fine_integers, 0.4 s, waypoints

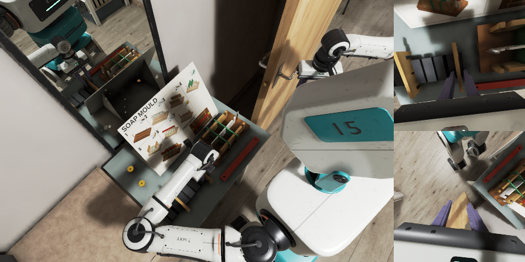R 305 -295 1086, 0 0 -100, 70 71 0, 48. L 352 175 887, 0 0 -100, 19 -98 0, 26. Base. Camera 114 339 1856, 39 -25 -89, -62 -78 -5
30464,-29480,108566,-11929,-29034,23,4794,35216,17498,88725,31266,3016,-64,2601,0,0,0

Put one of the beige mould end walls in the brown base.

30462,-29478,108564,-11929,-29032,23,4794,35229,17501,88614,31287,3017,64,1,-25,0,0
